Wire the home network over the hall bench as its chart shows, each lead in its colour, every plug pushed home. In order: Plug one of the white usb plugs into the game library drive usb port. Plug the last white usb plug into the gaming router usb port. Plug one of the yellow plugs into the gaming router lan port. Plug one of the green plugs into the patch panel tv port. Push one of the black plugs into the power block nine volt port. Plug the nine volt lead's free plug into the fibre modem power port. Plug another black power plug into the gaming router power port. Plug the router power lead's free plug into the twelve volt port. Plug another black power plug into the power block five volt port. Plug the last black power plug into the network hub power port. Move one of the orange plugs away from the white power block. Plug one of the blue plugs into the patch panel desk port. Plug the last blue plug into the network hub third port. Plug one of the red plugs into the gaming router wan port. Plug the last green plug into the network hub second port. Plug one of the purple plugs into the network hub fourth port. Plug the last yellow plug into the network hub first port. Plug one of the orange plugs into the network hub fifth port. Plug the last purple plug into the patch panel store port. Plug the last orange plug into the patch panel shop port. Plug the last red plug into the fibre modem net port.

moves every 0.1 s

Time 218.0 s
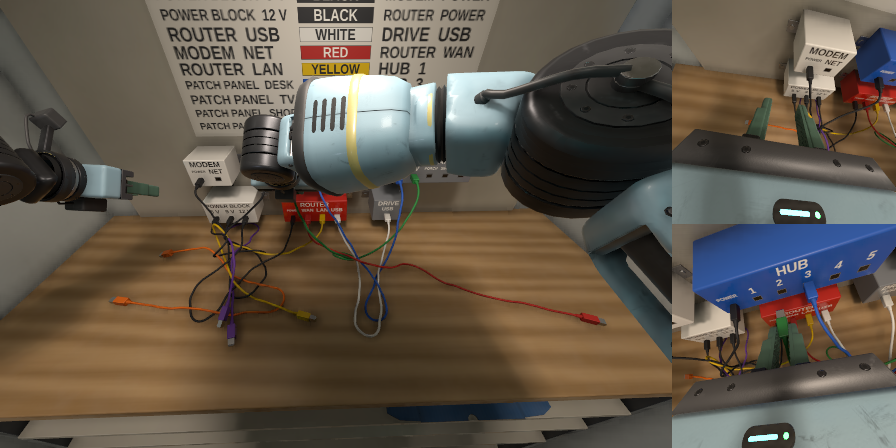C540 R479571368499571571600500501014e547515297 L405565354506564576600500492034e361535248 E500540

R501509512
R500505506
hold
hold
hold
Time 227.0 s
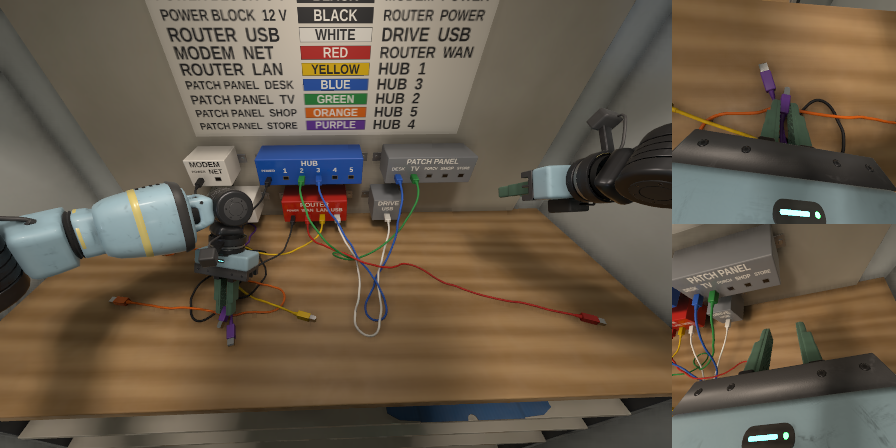C540 R588564355492564576599500510034e640528253 L442613317489585448402499520012e397550292 E500540

L501490506
L503478513e508487505
L505466520e514482508
L505458524e518479509
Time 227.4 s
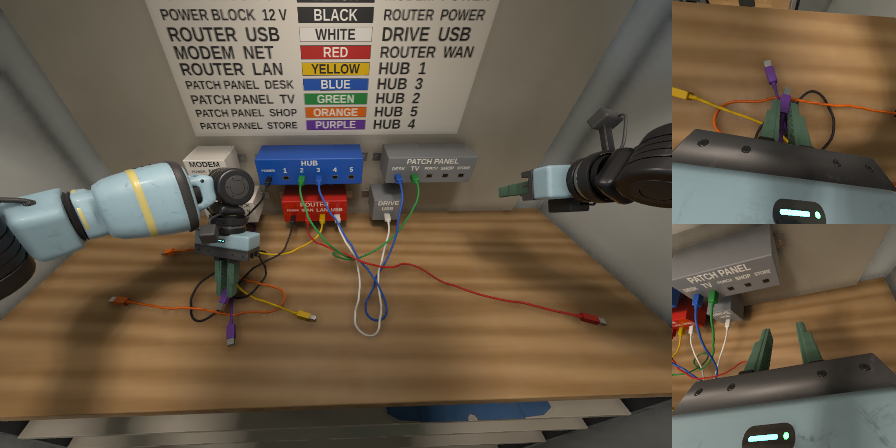C540 R588564355492564576599500510034e640528253 L444602324489585448402499520012e401545294 E500540

L507452529e526471511
L508451529500498501500e531465510
L512457523502489505500e528467506
L515469514505480510500e521473503
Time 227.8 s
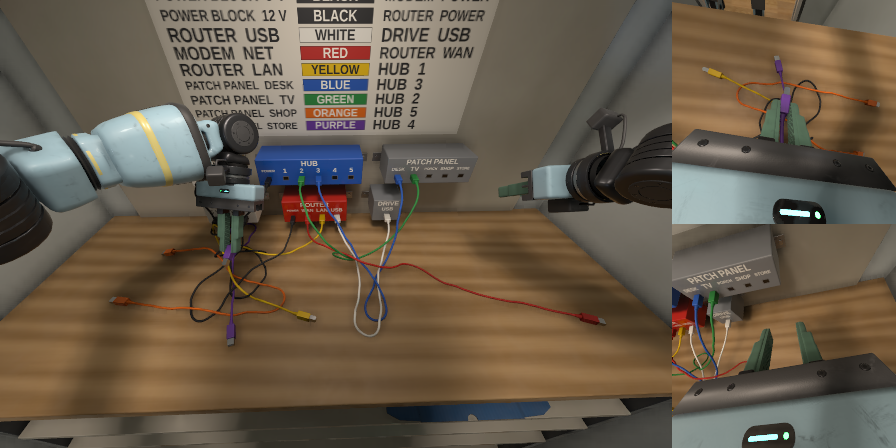C540 R588565355492564576599500510034e640528253 L448583335491585449401494509012e412532298 E500540

L516483504505475513500e513478499
L515491498504472514500e508482498
L515495495503471514500e506487499
L516497493501471515500e507492500
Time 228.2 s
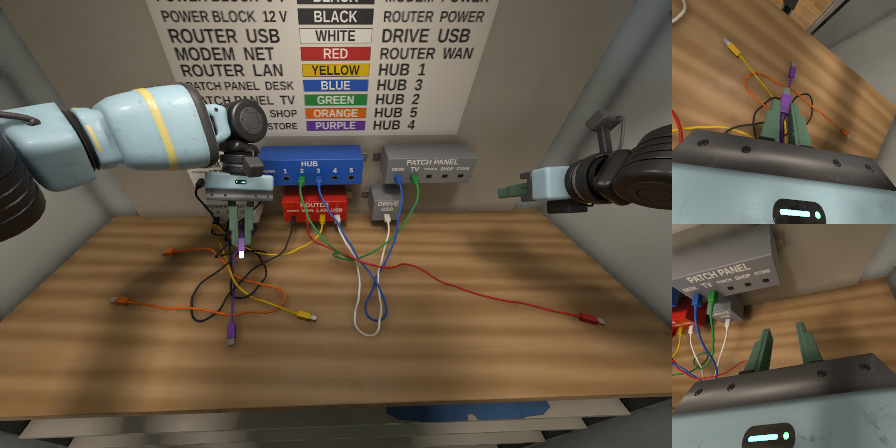C540 R589565355492564576599500510034e641528253 L454580334493586450409474468012e417524298 E500540

L516495493499472515500e509494501
L516495494497472515500e512496502
L516495494494471514500e513499503
L517494495492471513500e513504503
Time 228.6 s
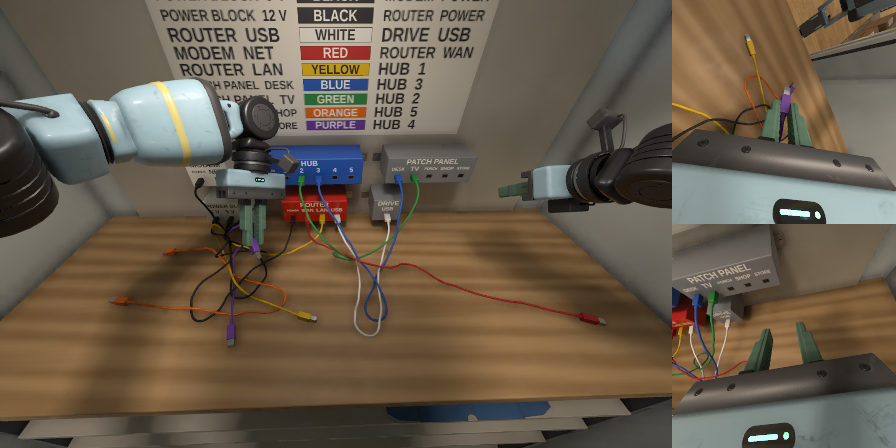C540 R588564355492564576599500510034e640528253 L461577331498582443438454436012e422522298 E500540

L517494495490471511500
L518494495489471510500
L518495495488471509500
L519494495487471507500
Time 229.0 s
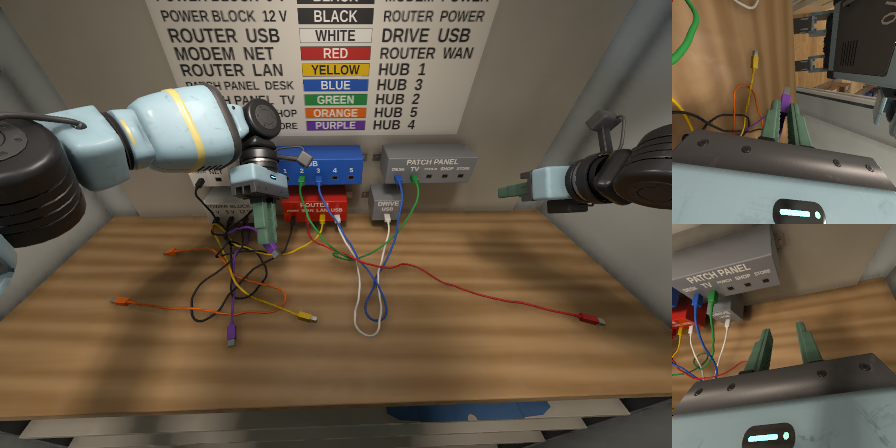C540 R588565355492564576599500510034e640528253 L469575330513573433476436427012e425526300 E500540

L519493497486471504500
L519493500486471502500e486520501
L519493502486470499500e477526500
L518493504486470497500e472529497
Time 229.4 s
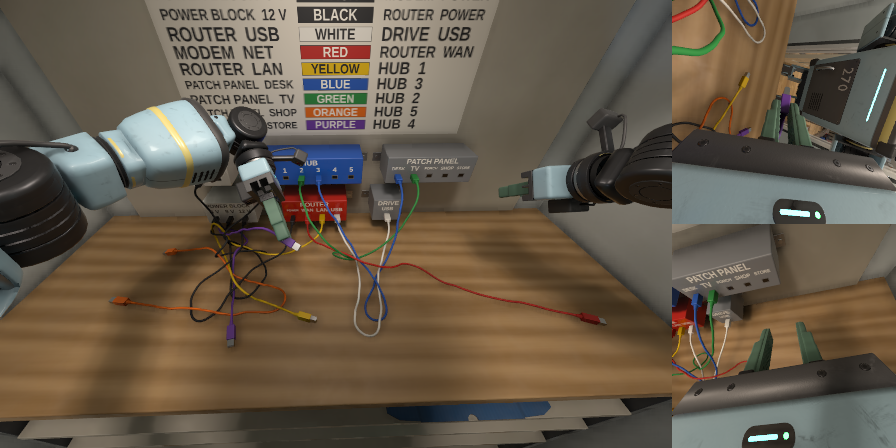C540 R588564355492564576599500510034e640528252 L478572329543559432507422438012e420533300 E500540

L518492506487470495500e469526493
L517494507489471495500e469527492
L510495505493482497500e479518493
hold
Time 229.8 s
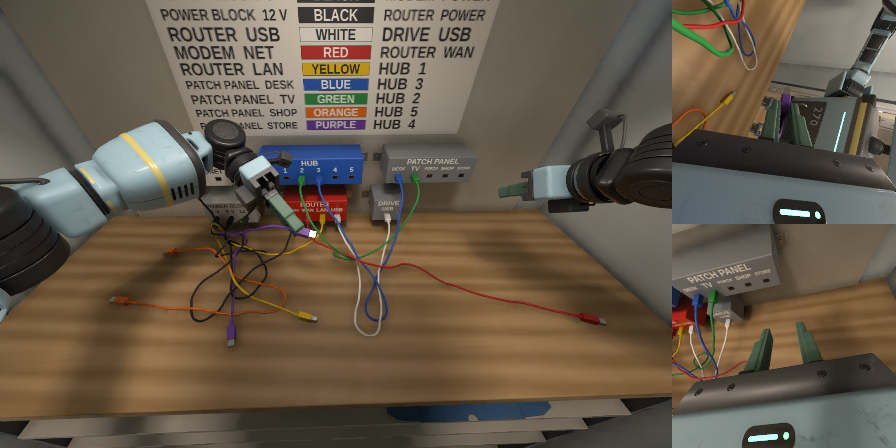C540 R589564355492564576599500510034e641528253 L483570332566548442521415452012e409543298 E500540

L501499500500499499500
L501500500
L500501500500500500500
hold
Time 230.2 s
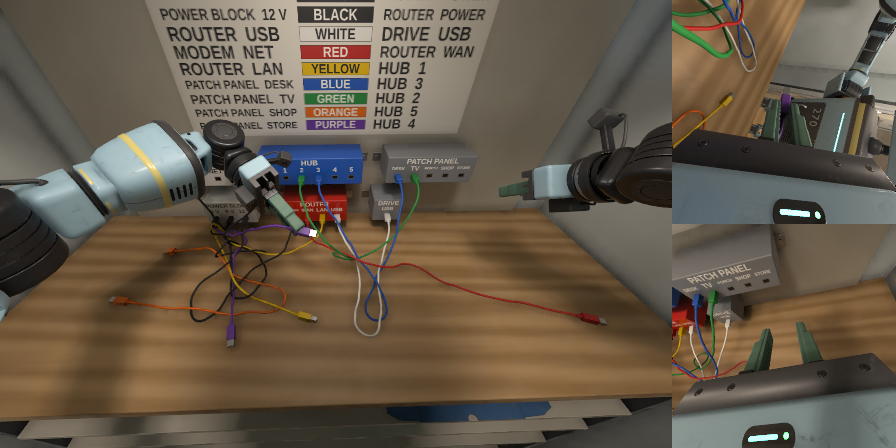C540 R588564355492564576599500510034e641528252 L484569332567548443521414453012e408544297 E500540

hold
L508497503496487498500e486513494
L515494507492475494500e473527487
L515493511491469491500e469534483
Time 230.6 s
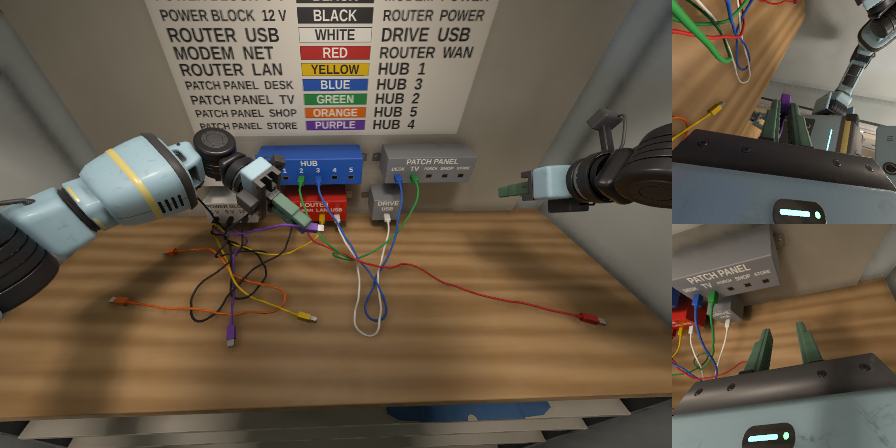C540 R588564355492564576599500510034e640528253 L488568334581541457526410464012e403549295 E500540

L514493513492469490500e471536480
L513493516494468490500e475534479
L512493518495468490500
L510493519497469490500
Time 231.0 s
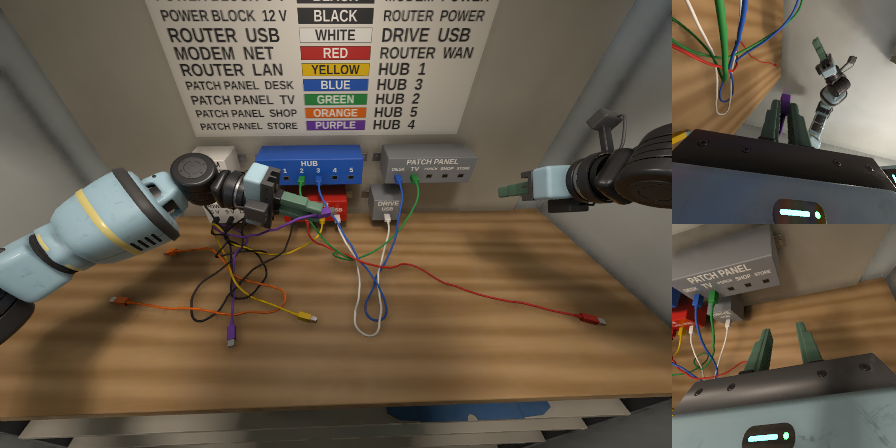C540 R588565355492564576599500510034e641528253 L494566340597526496525405483012e392562287 E500540

L509495518497470490500e481501486
L508495517498471491500
L508495516498472492500
L508495513499476493500
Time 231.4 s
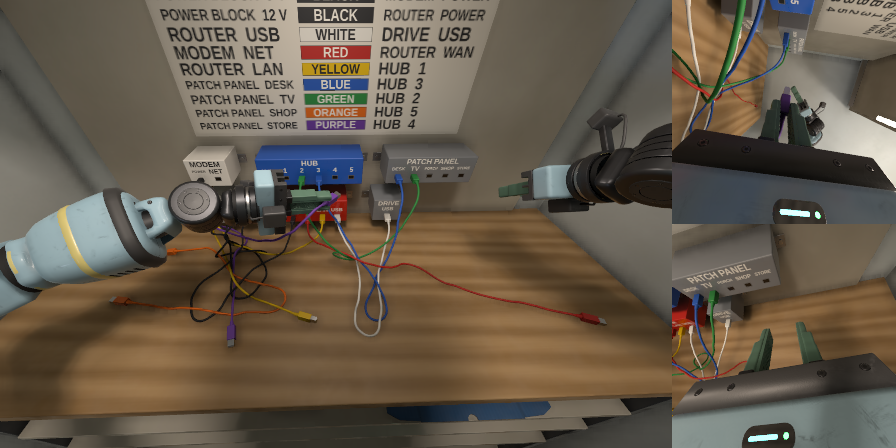C540 R588564355492564576599500510034e641528253 L498564347593514535517402495012e386559283 E500540

L506496510500480493500
L504496509500483494500e506449508
L503498509499483495500
L503499512499480495500
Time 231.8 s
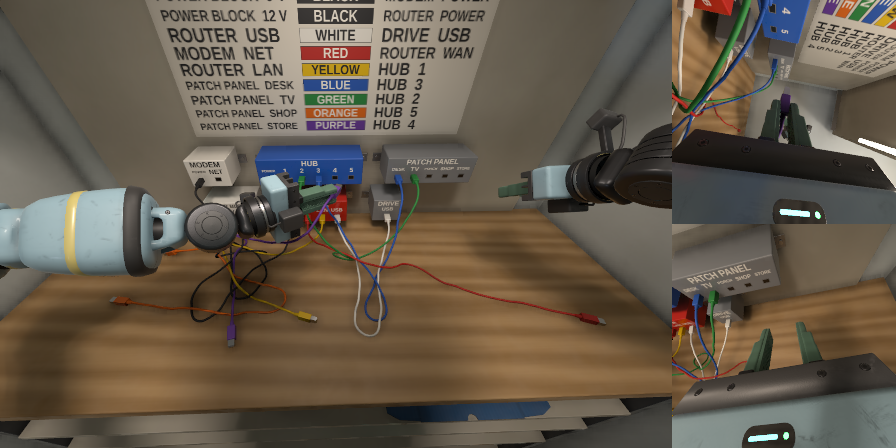C540 R588565355492564576599500510034e641528253 L499563352581506558508400499012e388540286 E500540

L503500516499477494500
L503505521499478495500
L503512526500483496500
L502515526500490497500e519511512
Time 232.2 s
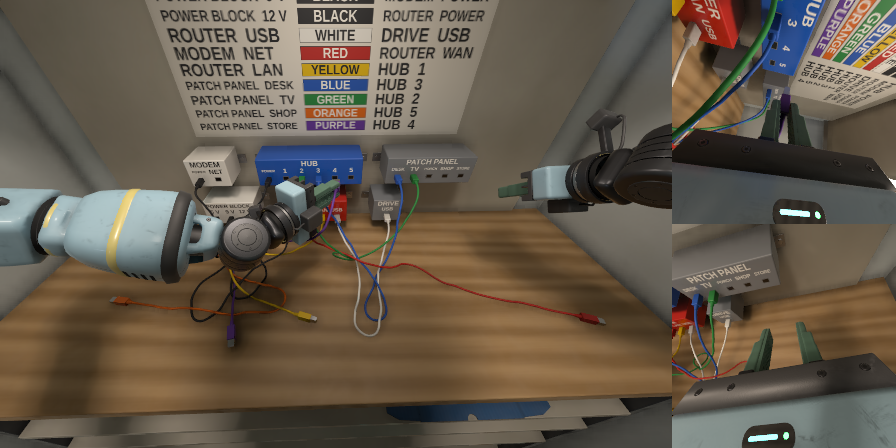C540 R588565355492564576599500510034e640528253 L500566361562501578502400500012e399535293 E500540

L501515523e513512508
L500512518
L500510513
L500505507
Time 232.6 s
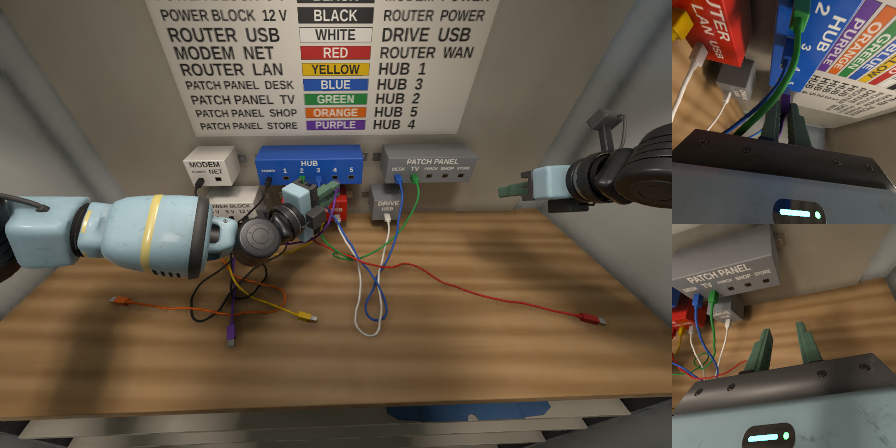C540 R588564355492564576599500510034e640528253 L500570369561501579501400500012e403539295 E500540

hold
hold
L500500500
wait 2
L500501501
L499501503
L499501505501499499500
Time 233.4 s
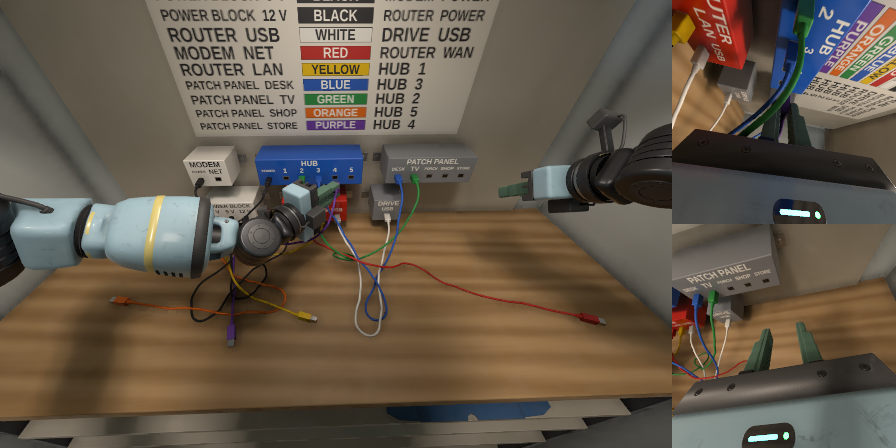C540 R588564355492564576599500510034e641528253 L499571370561501579501400500012e403540295 E500540

L499502506
L500502505
L499502505
L499502505
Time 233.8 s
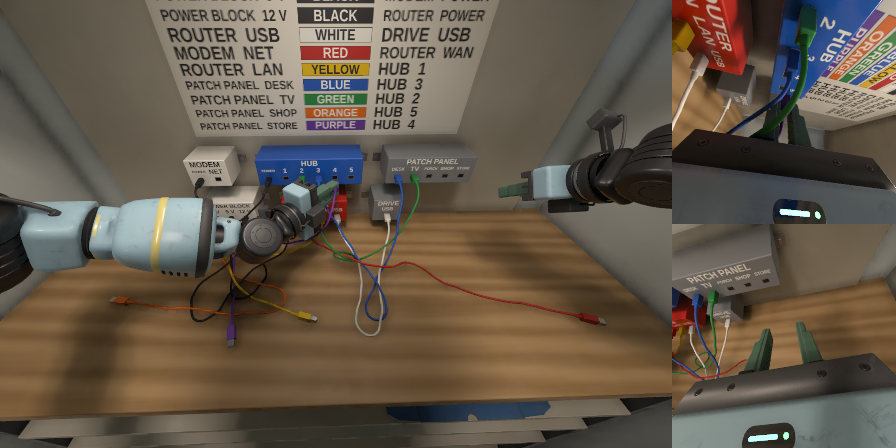C540 R588564355492564576599500510034e640528253 L499572372560500580500400500012e404542296 E500540

L499502506
L499501506
L499501506
L500501506
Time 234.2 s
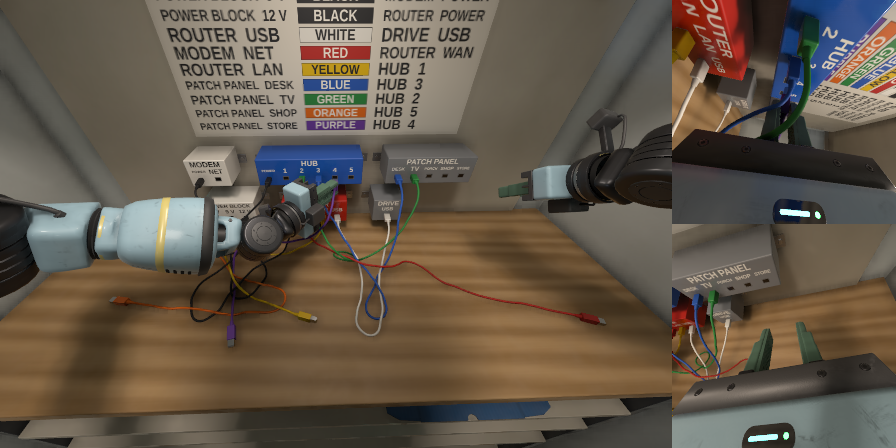C540 R588564355492564576599500510034e640528253 L499572374560500580500400500012e404543296 E500540

L500501506
L499500506
L499500507
L500500507
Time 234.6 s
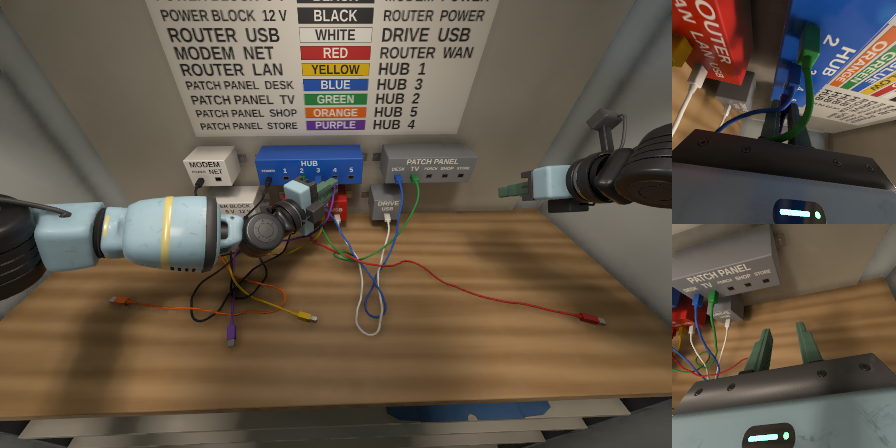C540 R588564355492564576599500510034e640528253 L499573376560500580500400500012e405544296 E500540

L500500507
L499499507
L499499507
L499499508
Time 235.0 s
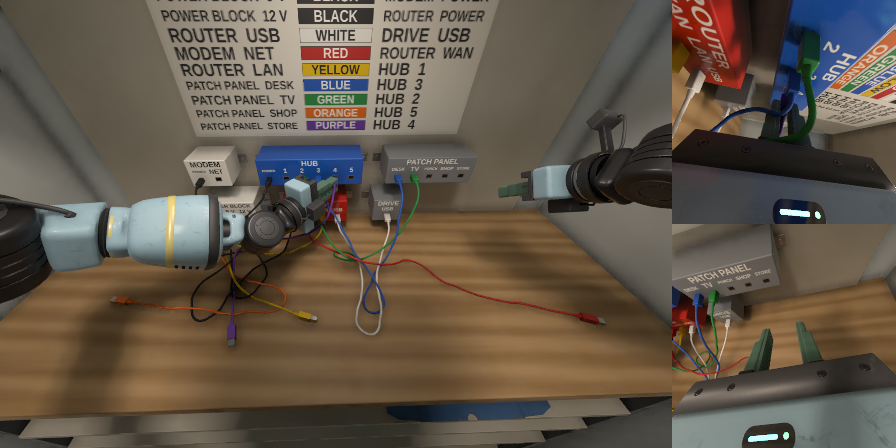C540 R588564355492564576599500510034e641528253 L499573378560500580500400499012e406545297 E500540

L500499509
L500499510
L500499511
L500499512
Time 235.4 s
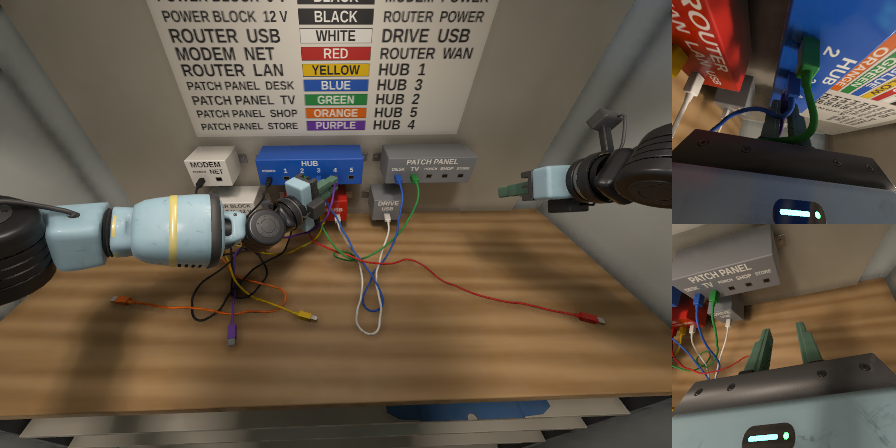C540 R588564356492564576599500510034e641528253 L499573380561500580500400500012e407545297 E500540

L500499514
L500500502
hold
L500500501500500500500
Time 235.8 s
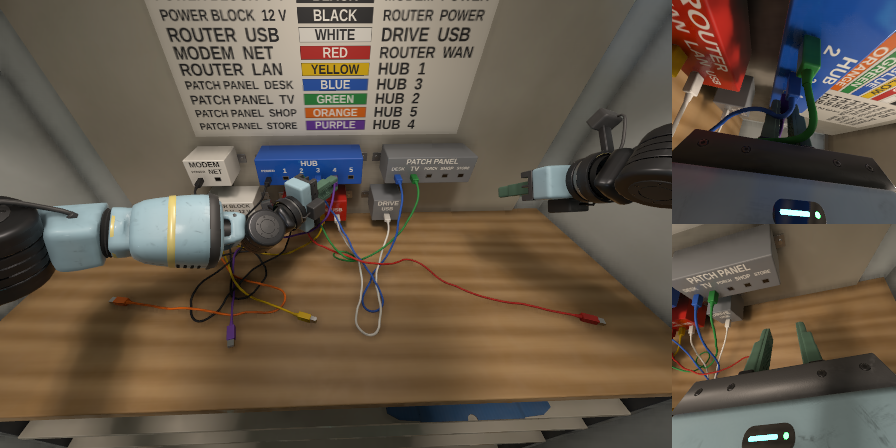C540 R588565355492564576599500510034e640528253 L498573379560499580500400499012e406545297 E500540

hold
hold
hold
L500500503
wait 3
L499500503
L499500504
L500499504
L500499503
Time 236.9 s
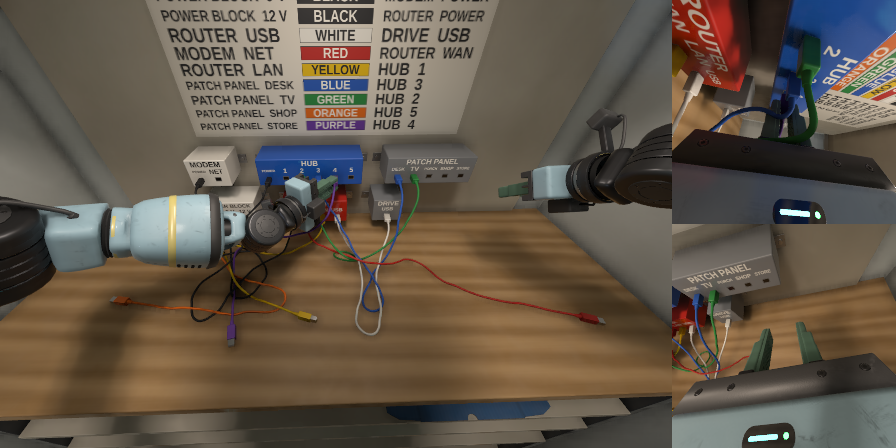C540 R588564355492564576599500510034e641528253 L499573379561500580500400500012e406546297 E500540

hold
L501499504
hold
L501500503
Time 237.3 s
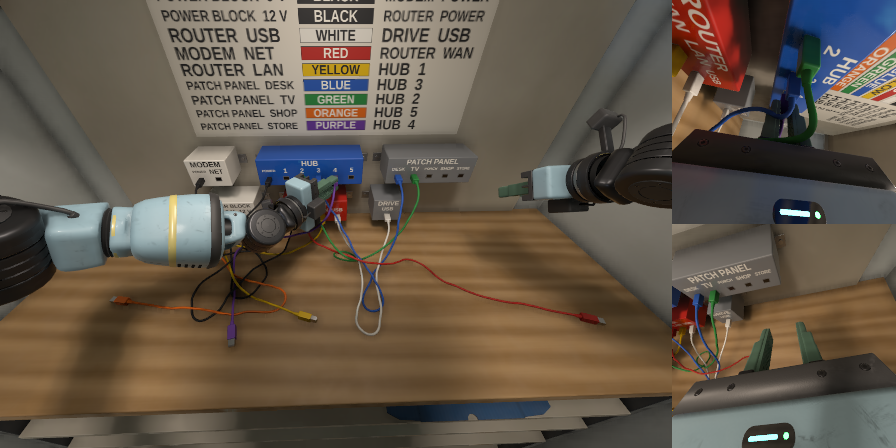C540 R589564355492564576599500510034e641528253 L499573379560500580500400500012e406545297 E500540

L502501503
L501501503
hold
L500502503
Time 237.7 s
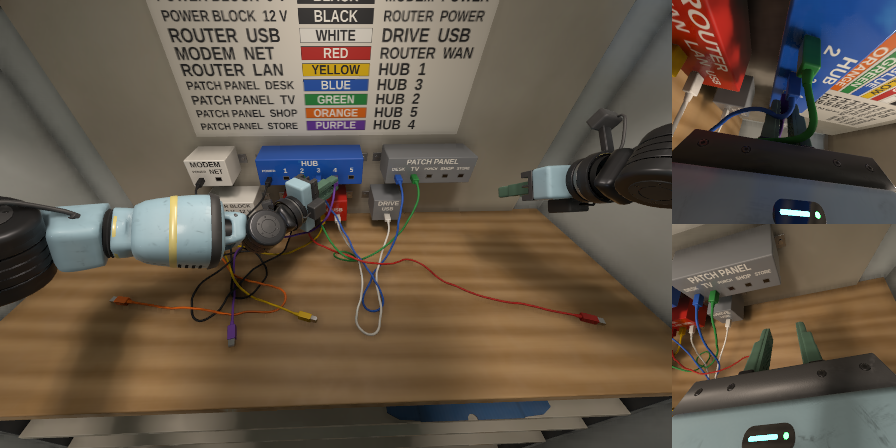C540 R589564355492564576599500510034e641528253 L499573379560499580500400499012e406546297 E500540

hold
L499502503
L499501503
L498501504499500500500
hold
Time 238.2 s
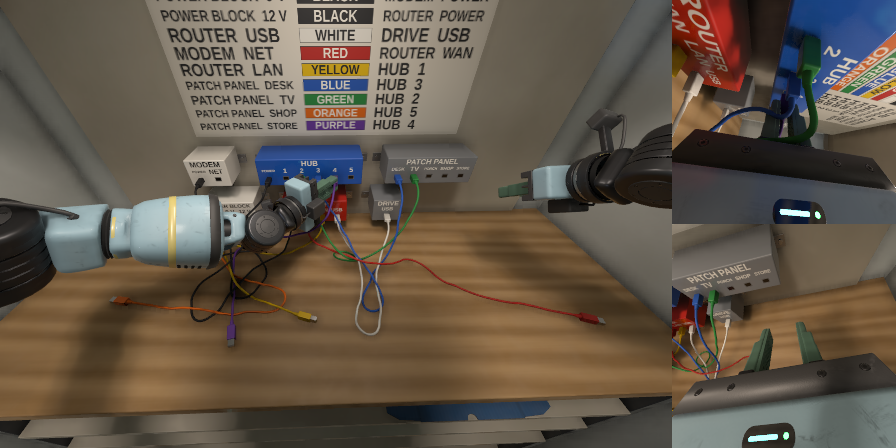C540 R588564355492564576599500510034e640528253 L498573379561499579500400499012e406546297 E500540

L498500503
L498499503
L498498504
hold
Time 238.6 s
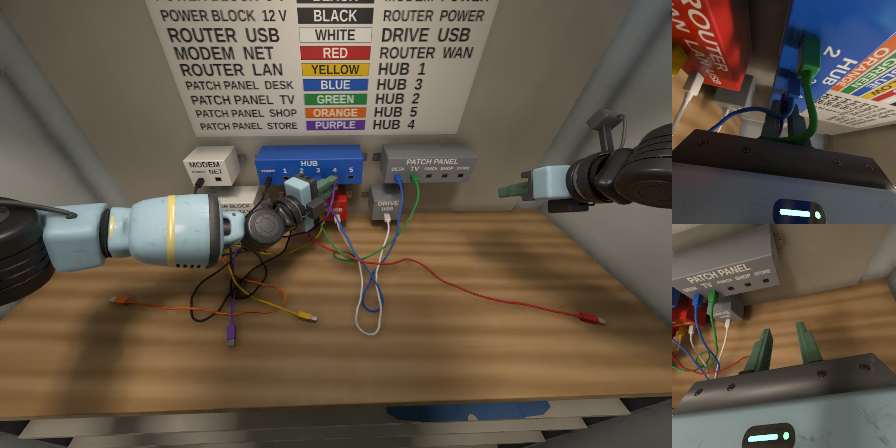C540 R588564355492564576599500510034e640528253 L498573379561500579500400500012e406546297 E500540

L499498504
L500497504
hold
L501497504
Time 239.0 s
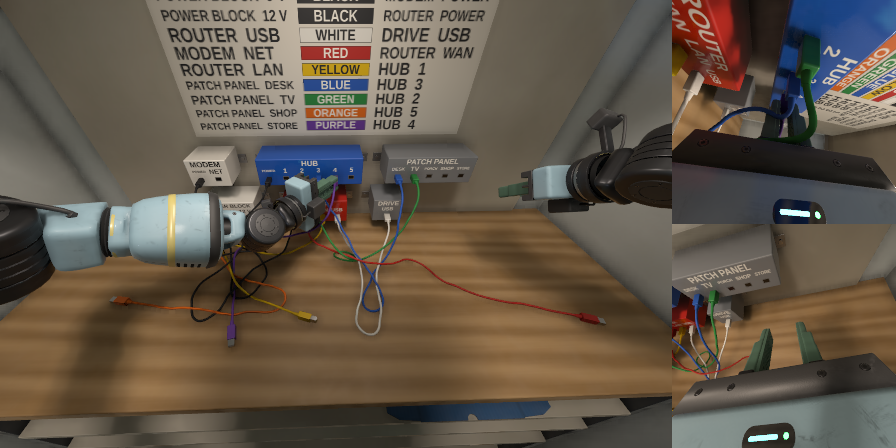C540 R588564355492564576599500510034e641528253 L499573379560500580500400501012e406545297 E500540

hold
L502498503
L503498503
L504499503
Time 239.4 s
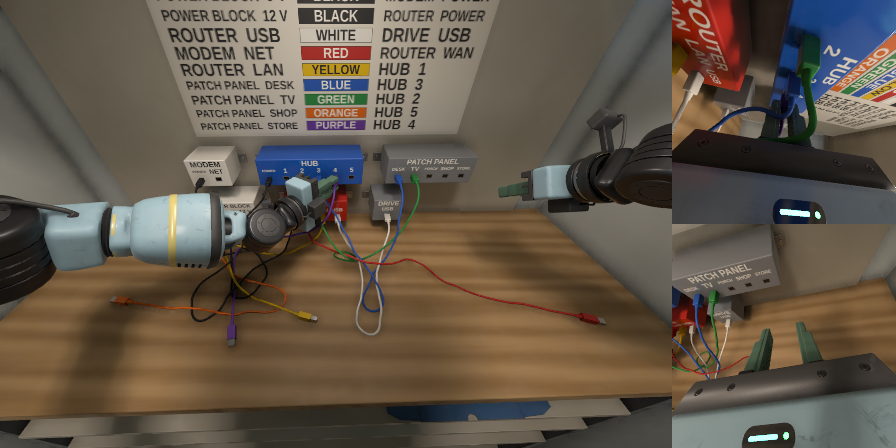C540 R589564355492564576599500510034e641528253 L499573379560500580500400501012e407545297 E500540

hold
L504500503
L504501503
L504502503
L504503503
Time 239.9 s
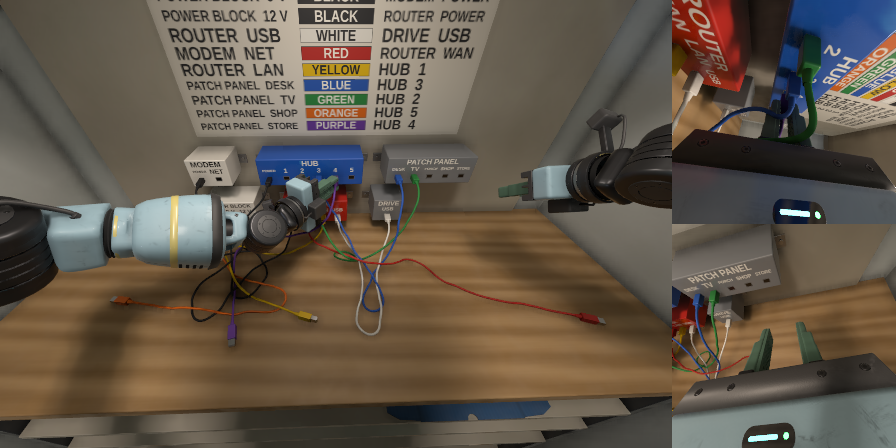C540 R589564355492564576599500510034e641528253 L499573380560499580500400499012e407546297 E500540

L504503502
L503504502
L502505502
hold
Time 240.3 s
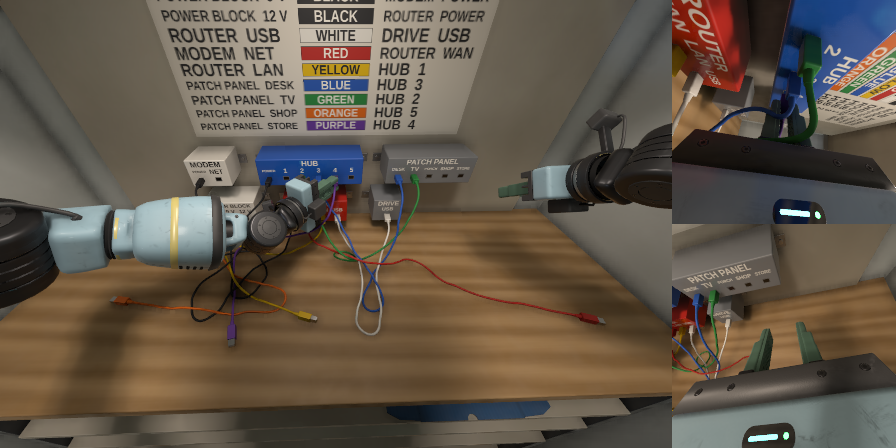C540 R589564355492564576599500510034e641528253 L499573379560498580499400498012e407547297 E500540

L501505503
L500505503
L499505503
L498505503
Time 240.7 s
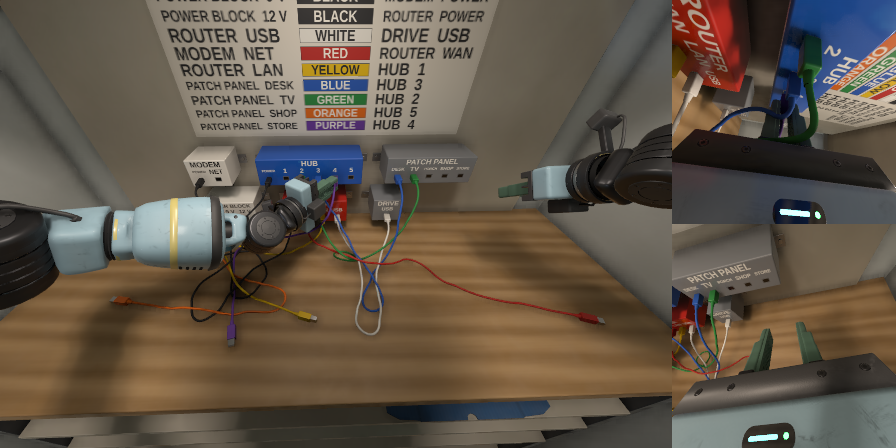C540 R588564355492564576599500510034e640528253 L499573380560498580499400498012e406547297 E500540

L497504503
L496504503
L496503503
L495502504
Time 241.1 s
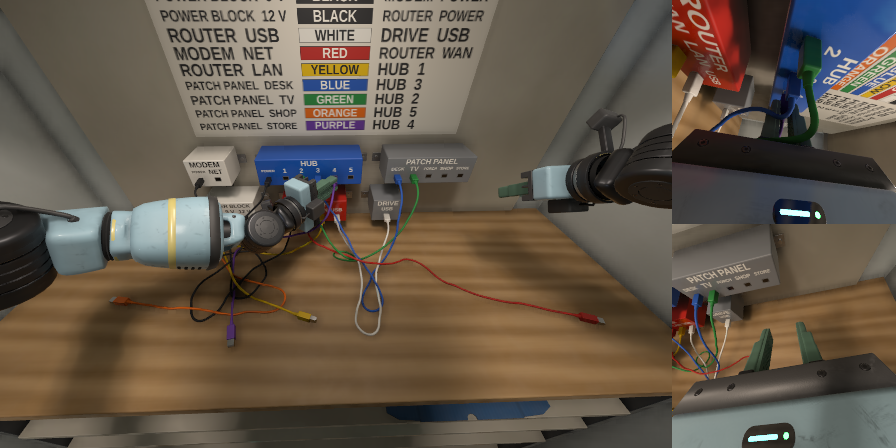C540 R588565355492564576599500510034e640528253 L498573379561498579499400499012e405547297 E500540

L494501504
L494500504
L494499504
L494498504
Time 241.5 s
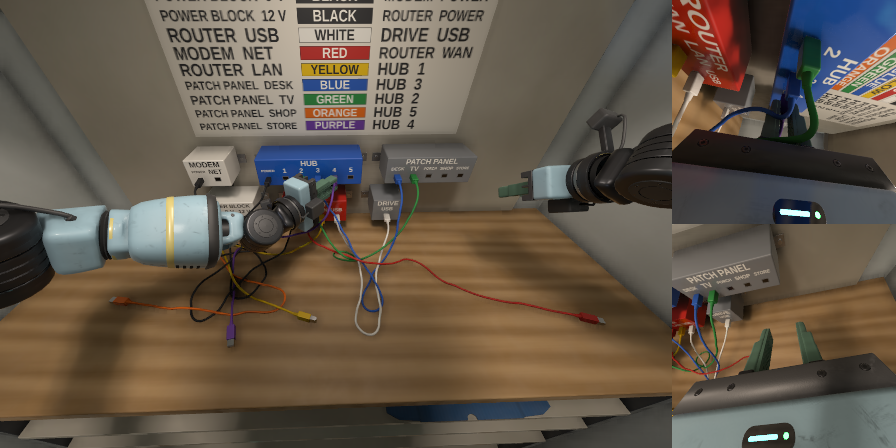C540 R588564355492564576599500510034e640528253 L498573379561500579500400500012e405547296 E500540

L494497505
L495496505
hold
L496495505
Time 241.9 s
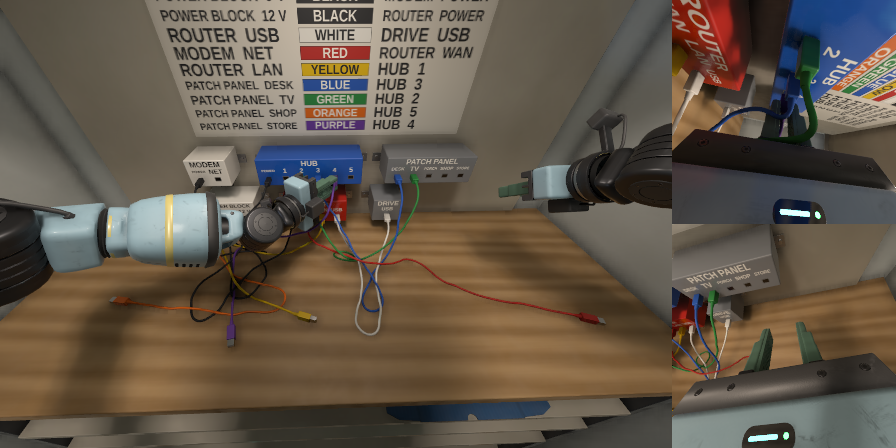C540 R588564355492564576599500510034e640528253 L498573379561501579500400501012e405546296 E500540

L496494505
L498494505
L499494505
hold
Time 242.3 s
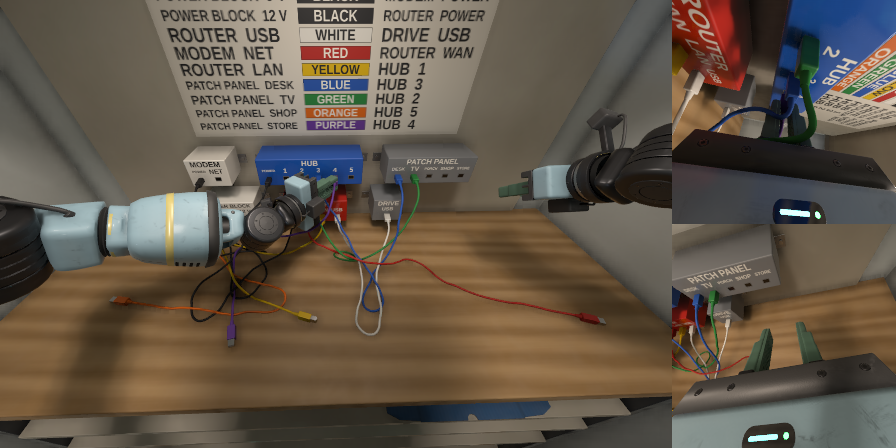C540 R588564355492564576599500510034e640528253 L499573379561501579500400502012e406545297 E500540

L500494504
L502494504
L503494504
L503495504
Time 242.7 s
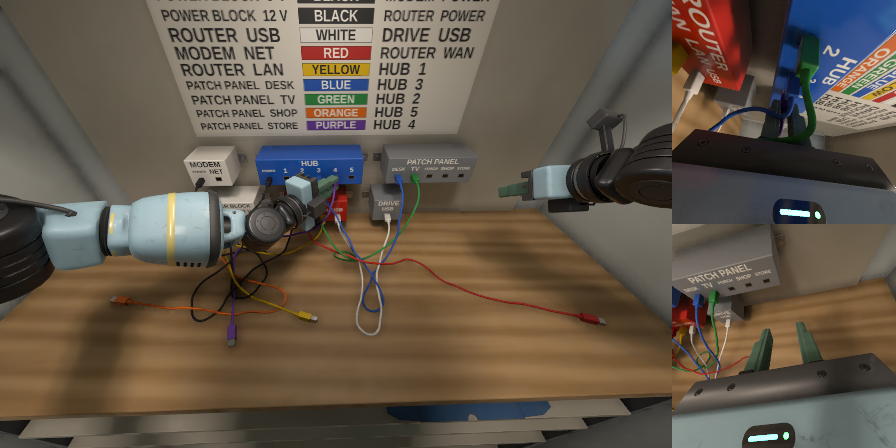C540 R589564355492564576599500510034e641528253 L499572379560501580500400502012e406545297 E500540

L504496504
L505497503
L506497503
L507499503
